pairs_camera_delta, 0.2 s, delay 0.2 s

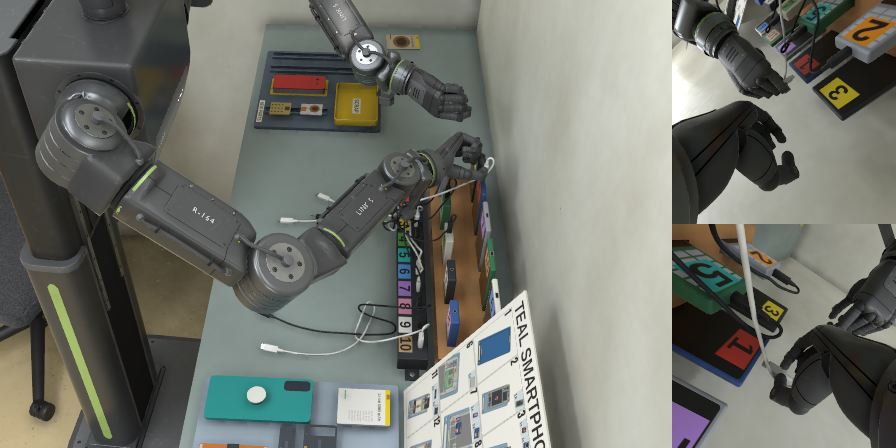R 266 -101 1398, 97 19 14, 4 -72 69, 1, tips 15 28 91, 16 47 92, 6 37 55, -9 35 49, -18 34 44. L 244 -218 1455, 98 1 19, -12 -70 70, 6, tips 14 -26 90, 15 -53 92, 5 -37 62, -9 -34 55, -18 -32 50. Base. Camera 1109, 0 -71 -71

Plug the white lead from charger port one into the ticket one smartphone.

R: position x=-1 y=+2 z=+2 rotation rx=+0.0 ry=+0.1 rz=+0.0 grip=-1 thumb thumb_x=+0 thumb_y=+5 thumb_z=-2 index index_x=+1 index_y=-5 index_z=-3 middle middle_x=+0 middle_y=+0 middle_z=+0 ring ring_x=+0 ring_y=+0 ring_z=+0 little little_x=+0 little_y=+0 little_z=+0 | L: position x=+0 y=+0 z=+0 grip=+1 thumb thumb_x=+0 thumb_y=+0 thumb_z=+0 index index_x=+0 index_y=+0 index_z=-1 middle middle_x=+0 middle_y=+0 middle_z=+0 ring ring_x=+0 ring_y=+0 ring_z=-1 little little_x=+1 little_y=+0 little_z=-1 | base forward=+0 left=+0 turn_left=+0.0
